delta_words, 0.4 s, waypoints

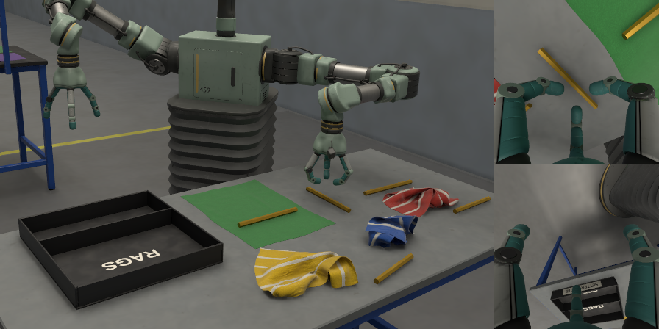R -489 464 1630, 0 100 0, 97 0 -24, 142, tips 0 -82 147, 71 41 147, -71 41 147. L 246 592 1510, 0 100 0, -91 0 -41, 40, tips 0 28 132, 24 -14 132, -24 -14 133. Base. Camera 655, 1 34 94, 100 -4 0

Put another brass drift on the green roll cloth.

R right 0 L right 16 down 30 away 13 ccw 9 close 1t500500500i500500500m500500500
